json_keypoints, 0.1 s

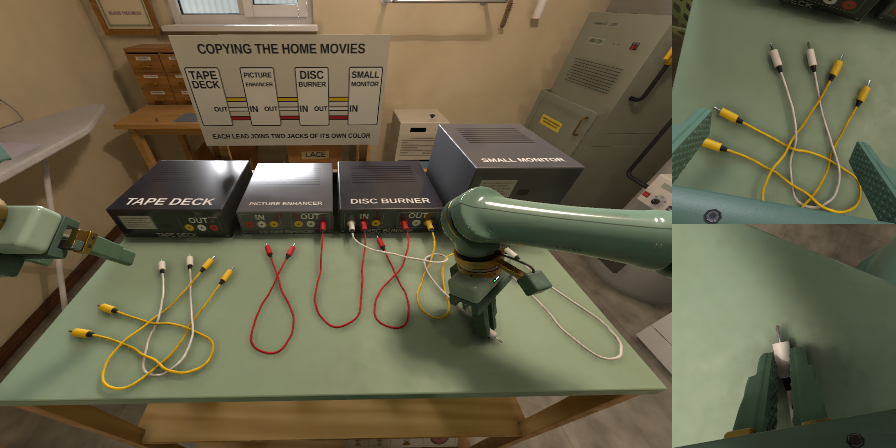R 400 -264 20, -35 -28 -89, -62 78 0, 11. L 426 366 171, 43 -1 -90, -1 -100 1, 110. Base. Head 0 41. Camera 179 0 452, 75 0 -66, 0 -100 0
{"right": {"points": [442.0, -231.0, 127.4, 409.5, -276.6, 20.1, 390.1, -252.0, 20.1]}, "left": {"points": [374.1, 366.8, 278.7, 425.6, 300.7, 171.0, 426.6, 430.7, 170.2]}, "base": [0.0, 0.0, 0.000], "head": [0.000, 0.722]}

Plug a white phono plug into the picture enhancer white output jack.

{"right": {"points": [442.1, -229.8, 150.3, 406.3, -270.3, 42.7, 394.2, -254.3, 42.6]}, "left": {"points": [374.0, 366.8, 278.9, 425.5, 300.7, 171.1, 426.5, 430.7, 170.3]}}
